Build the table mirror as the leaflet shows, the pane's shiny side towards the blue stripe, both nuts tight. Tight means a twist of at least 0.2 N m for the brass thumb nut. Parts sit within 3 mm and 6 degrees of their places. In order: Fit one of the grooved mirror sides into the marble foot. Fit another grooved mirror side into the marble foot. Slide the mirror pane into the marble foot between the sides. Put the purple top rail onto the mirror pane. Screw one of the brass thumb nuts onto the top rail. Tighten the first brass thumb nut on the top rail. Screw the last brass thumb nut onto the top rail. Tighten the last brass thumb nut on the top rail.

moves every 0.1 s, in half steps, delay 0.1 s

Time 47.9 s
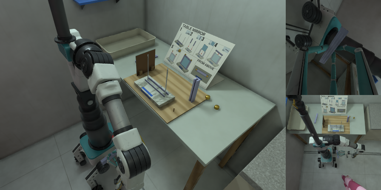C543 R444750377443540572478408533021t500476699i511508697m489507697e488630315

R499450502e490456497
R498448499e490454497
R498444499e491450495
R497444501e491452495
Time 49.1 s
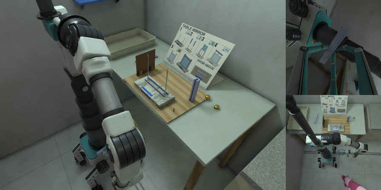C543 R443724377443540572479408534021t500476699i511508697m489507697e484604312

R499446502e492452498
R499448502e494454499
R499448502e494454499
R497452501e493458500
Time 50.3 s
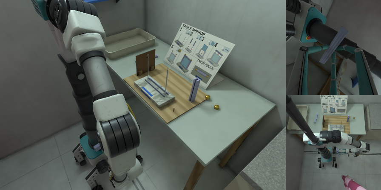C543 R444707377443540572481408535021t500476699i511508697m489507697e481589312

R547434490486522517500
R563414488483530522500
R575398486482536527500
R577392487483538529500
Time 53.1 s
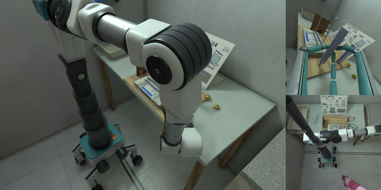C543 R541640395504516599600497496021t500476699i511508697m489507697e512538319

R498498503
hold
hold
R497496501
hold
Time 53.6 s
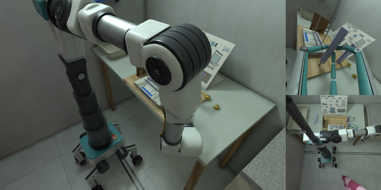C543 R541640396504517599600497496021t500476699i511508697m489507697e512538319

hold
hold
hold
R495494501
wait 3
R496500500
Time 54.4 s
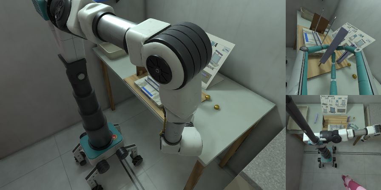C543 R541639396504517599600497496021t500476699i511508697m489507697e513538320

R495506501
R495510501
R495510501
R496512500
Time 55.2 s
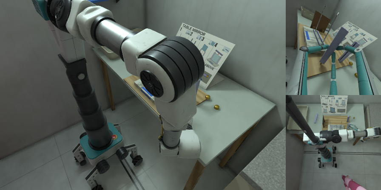C543 R540646396504516599600497496021t500476699i511508697m489507697e509545316

R497526501
R497520501
R497510501
R497504501
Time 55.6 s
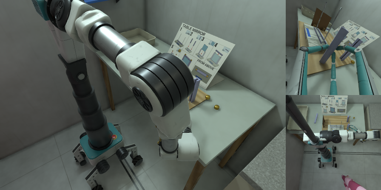C543 R540649396504516599600497496021t500476699i511508697m489507697e506551314

hold
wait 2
Rt500515496i499494499m501494499
Rt500506499i500497500m500497500
Rt500499500i501500500m499500500
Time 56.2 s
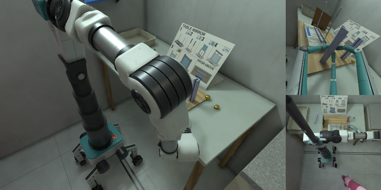C543 R540650396504517599600497496022t500476699i511509697m489508698e506551314

Rt500498500
Rt500498500i502500500m498500500
Rt500499500i503501500m497501500
Rt500496499i507503500m493503500
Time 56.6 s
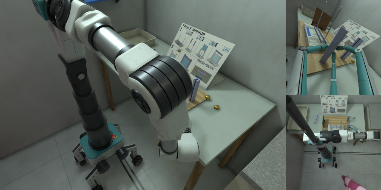C543 R540650396504517599600497496026t500473700i513509697m487508698e506551314

Rt500492500i512506501m487506501
Rt500495500i511505502m489506502
Rt500499501i508504502m492504502
R497496498t500502500m497502501
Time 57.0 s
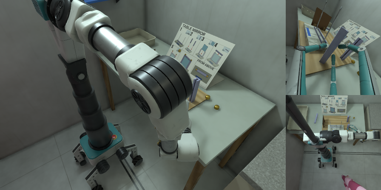C543 R540650396504517599600497496048t500466699i524515699m475514699e506551314

R496494484t500502500
R495490465i501500500
R496478451496498491500
R497464450490496481500m499500500
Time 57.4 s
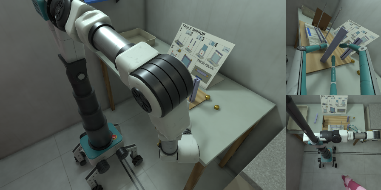C543 R540649392504517599600497496049t500468700i527516699m474515700e507548314

R497438466480490459500
R497412482469484438500
R500388493459474419500
R498376496451464409500
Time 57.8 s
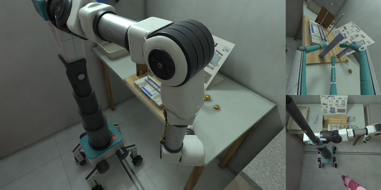C543 R540639386504528596596472505050t500468700i527516699m473515700e518523328

R497380498450456407500
R496394502449448408500
R496426511450440411500
R496456519449434415500
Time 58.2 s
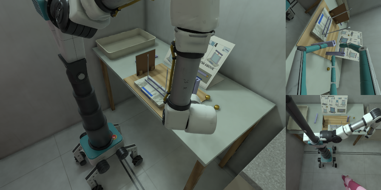C543 R540622385503555584562433541050t500468700i527516699m473515700e513490344

R494480527450428423500e430422501
R493492528450424427500e418446462
R495496529449418432500e425464454
R495498529450414439500e446476469
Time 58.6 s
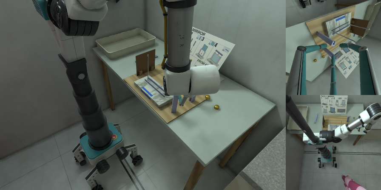C543 R539620388502576565504435576050t500469700i527516699m473515700e500478342

R499498534449410445500e475482499
R500500537449406452500t500502500i498499500m502499500e499480530
R498500536451402458500t500504499i496497499m505498499e521476563
R496500535451400465500t500502500i499499500m502499500e535474587
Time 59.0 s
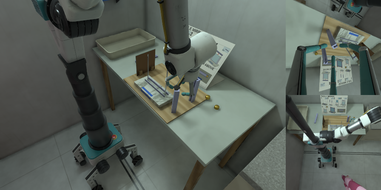C543 R539621392501592539444468576048t500470700i526515699m474515700e497474345

R494500534457406475500t500503499i496498499m504498499e541478597
R494502531461414484500t500500501i500500501m499500500e540488587
R492502526466424492500e536502562
R493502519469434494500e531512539
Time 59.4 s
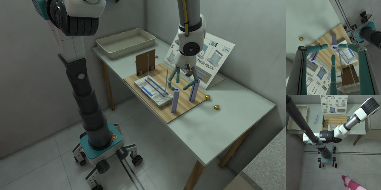C543 R538623397500599512406496534043t500472700i524514700m476514699e503470362

R497500512474448497500e526516519
R499500506485466498500e520516502
hold
R497498501497494501500
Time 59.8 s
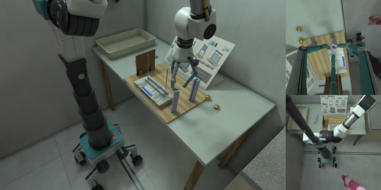C543 R538623397500600501401500511044t500472700i525514700m475514699e506472365

hold
hold
R496514500e517522482
R497534498e532538477
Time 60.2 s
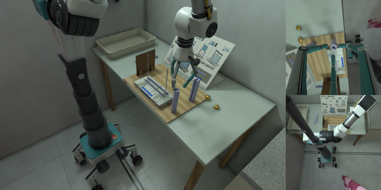C543 R538623397500600500400500509044t500472700i525514700m475514699e507472366

R497562498e553560480
R498580499t500504500i497498500m502499501e564572489
R497582501t500506500i495497500m504498501e564574493
R496572500t500506499i495497499m504498500e554566494
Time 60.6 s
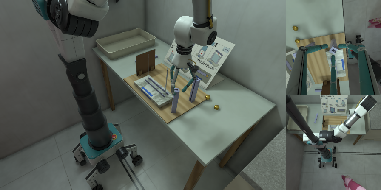C543 R538634397500600500400500509040t500474700i523513700m476513700e516482364

R496546502t500506500i495497500m505497500e534548489
R495524501t500506500i495498500m505497500e518532485
Rt500505500i496498500m505498500e507518483
Rt500506500i495497500m505497500
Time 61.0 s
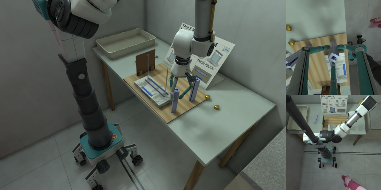C543 R538642397500600500400500509026t500482700i517509700m482510700e521488364

R497498501t500506500i499500500m501500500
Rt500504499i494497498m506497498
Rt500506497i488494495m512494495
Ri489494496
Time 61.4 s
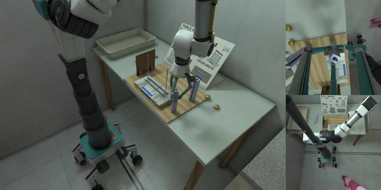C543 R538642397500600500400500509022t500486700i516509700m483509700e521488364

Rt500503498i491496497m509496497
R497488501t500503499m509497498
R496470500i491498497e483498458
R495446501500502500500e467492433
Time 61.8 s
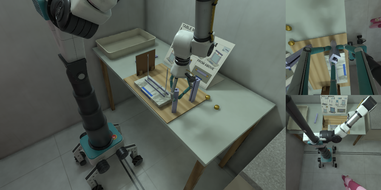C543 R538642397500600500400500509021t500486699i516508699m483509700e520487363

R495426504500508500500e455488418
R495408509500520500500e445482420
R492392514502532501500e436476426
R489380519502544501500e431474428
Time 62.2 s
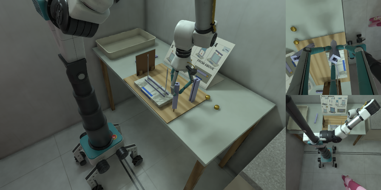C543 R538629398500600500401500516021t500486699i516508699m483509700e510483350

R486374524501548503500i490497497m511497497e434480434
R485374530501550503500t500504499i489497497m512497496e443494435
R484374535501550503500t500505499i488496497m513496496e450496446
R483378541501552503500i487496496e459498458
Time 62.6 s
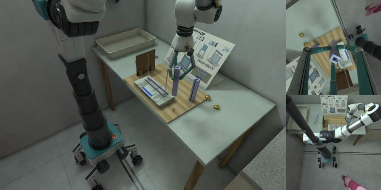C543 R536608402500600502410499543021t500486699i516509699m483509700e499479340

R478380550501552503500e471496474
R472392560501550503500e484494491
R468406572501548503500t500503499i489497497m511497497e502500504
R468436572501542503500t500502499i490498497m510497497e519508511
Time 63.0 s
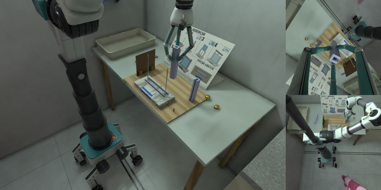C543 R533588411499600502427498569021t500487699i516509699m483509700e495477339

R471472566501536503500t500501499m510498497e528510519
R479500548501524503500m510497497
R487514527501514503500
R494514510i489498497
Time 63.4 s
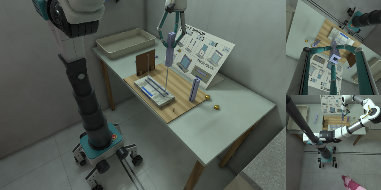C543 R529584422498600502443497582021t500486698i516509699m483509700e499477343

hold
Rt500501500
Rm511498497
hold
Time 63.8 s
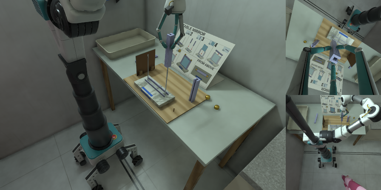C543 R528585422498600503444496582022t500485699i516509699m483509700e500477344

hold
R497502501503498499500
R500506500
R500508500
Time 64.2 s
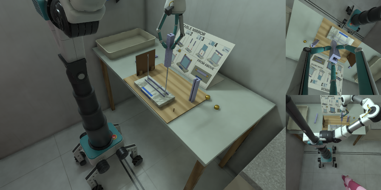C543 R529586422498600504443495582022t500485699i516509699m483509700e500478343

R500510500
R496510502
R496512502
R496514500
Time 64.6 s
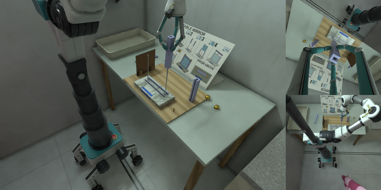C543 R529589422498600504443495582022t500485699i516509699m483509700e501479343

R497516501
R497512501
hold
hold
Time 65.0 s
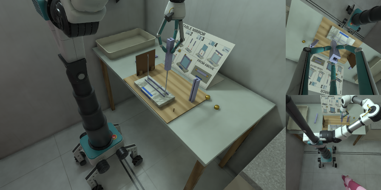C543 R529591422498600504443495582022t500485699i516509699m483509700e502479344

hold
R496514500499500497500
R497536501
R497566501
R498590503
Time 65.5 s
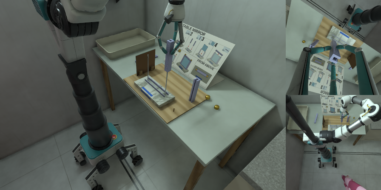C543 R529595422499600504443496582022t500485699i516509699m483509700e504480346

R497608501
R497616501i489497497
R497616501t500503500i487497496m512497496
R497612501t500503499i486496495m514496495e561546547
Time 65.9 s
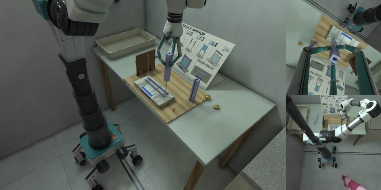C543 R529613422498600503443496582022t500485699i516509699m483509700e514484355

R497594501t500504499e554554531
R497576501i487497496m513497496e547558511
R497558501t500503499e535550504
R497546501t500501500i490498498m509498498e527538509
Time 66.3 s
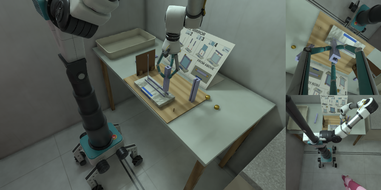C543 R529630422498600503443496582021t500486699i516509699m484509699e523492360

R497530501e517524507
R497516501i492499498m507499498e510514503
Rt500501500i497499499m502499499e503510495
R497500501t500500499i500500499m499500500
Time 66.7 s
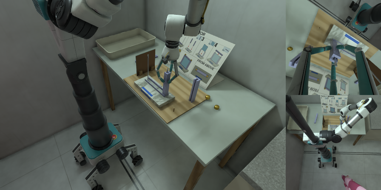C543 R529635422499600504443496582022t500486699i516509700m483510699e525494362

Rt500499500i501500500m499500500
Rt500498500i501501500m499501500
Rt500497500i502501500m498502500
Rt500492500i504503500m495503500
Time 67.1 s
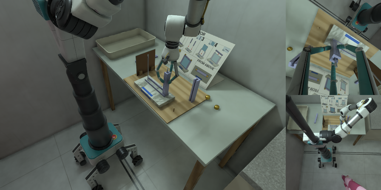C543 R529635422499600504443496582026t500484699i519510700m482511699e525495362

Rt500489500i507505500m493504500
Rt500491501i505504500m496503500
Rm498501500
Rt500498500
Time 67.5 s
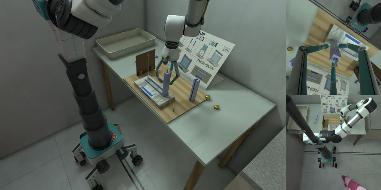C543 R529635422499600504443496582044t500472699i525514699m476514700e525495362

Rt500499500
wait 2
R496482500
R496462500
R496432500
R496408500
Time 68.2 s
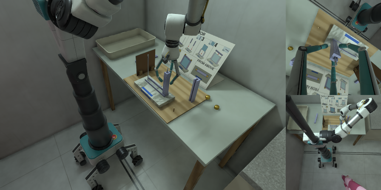C543 R529630422499600504443496582044t500472700i525514699m476514700e522492359

R496394500
R495394501
R496410502
R496432502e472492465
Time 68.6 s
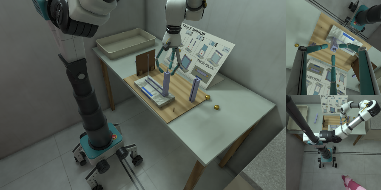C543 R529615422499600504443496582044t500472700i525514699m476514700e513486350

R497460501e486500476
R497480501e495504485
Re500506493
hold
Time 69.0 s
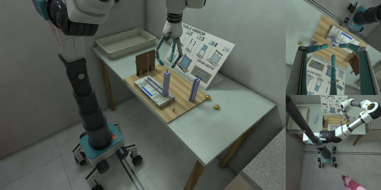C543 R529608422499600504443496582044t500472700i525514699m476514700e511485348

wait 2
R498498499
R502496497
R508494491499500497500
R513490485500498496500
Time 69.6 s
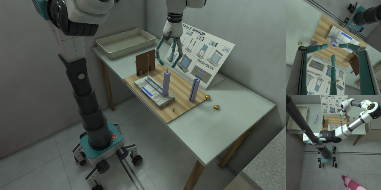C543 R530608421499600504443496582044t500472700i525514699m476514700e511486347

R519488479
R525486473502496497500
R530484469503496495500
R534484462503494495500
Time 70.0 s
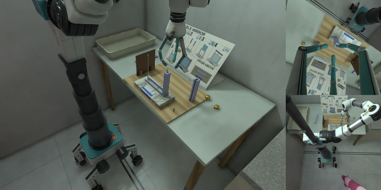C543 R535606417501600505441497581044t500472700i525514699m476514700e509487341

R536482458504494493500
R536484454504494493500
R535486451503492495500
R534490448503490495500e475542439
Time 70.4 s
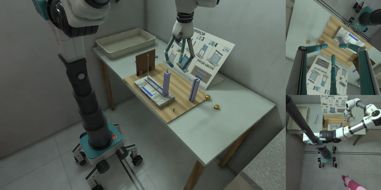C543 R541604410504600508438497579044t500472700i525514699m476514700e504492331

R534494448503488495500e476552438
R532500449505486496500e477560436
R528504451505482496500e479566440
R526510455504480498500e484572444
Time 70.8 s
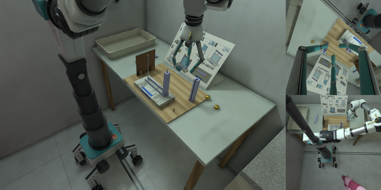C543 R547603401506599511433496574044t500472700i525514699m476514700e500501321

R520516461504478498500e487576451
R518520469504476500500e493582457
R515524478504472500500e498584464
R514528487504468500500e504586472
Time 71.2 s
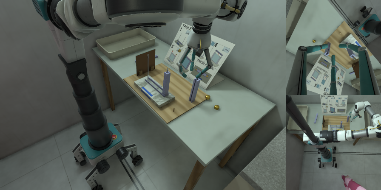C543 R552607395504599516422493562044t500472700i525514699m476514700e498514313

R512532495504466500500e509586480
R510532506504462500500e514582487
R510532515504460500500e522576499
R509532524503458499500e528576507
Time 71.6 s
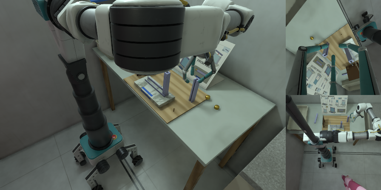C543 R554613395500598519410491543044t500472700i525514699m476514700e501529311

R510530531501456498500e533568515
R509524537499454497500e538560522
R511520541500452496500e542550531
R512514544499452495500e541542533
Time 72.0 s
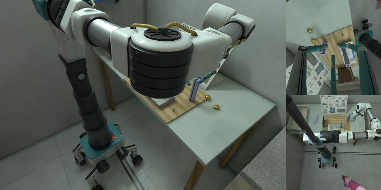C543 R556617400496598520403492521044t500472700i525514699m476514700e507540314

R513510545497452494500e544538537
R512504544496454495500
R514500543494454494500
R515496541492456493500
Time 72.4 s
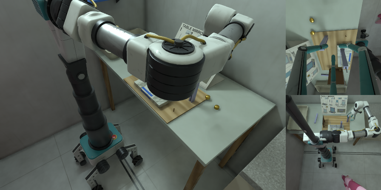C543 R558619407493598517400494492044t500472700i525514699m476514700e515547322

R516490537492458491500e537512540
R515486534492460491500
R517482531492464491500e533476535
R516482525491466492500e531464534
